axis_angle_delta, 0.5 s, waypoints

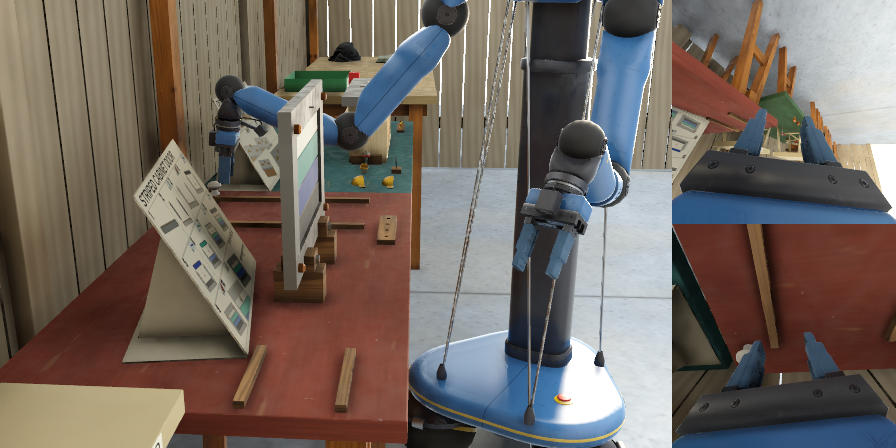R 361 -695 77, 2 -12 -99, 82 56 -5, 56. L 672 261 118, 61 -6 -79, 13 99 2, 48. Base. Camera 1797 662 555, -78 -55 -30, -57 82 -1

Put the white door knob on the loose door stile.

right position: -3.6 -9.3 0.2; rotation: 0.57 0.06 -0.82 12.4
left position: 0.0 0.0 0.0
base: 0.0 0.0 0.0
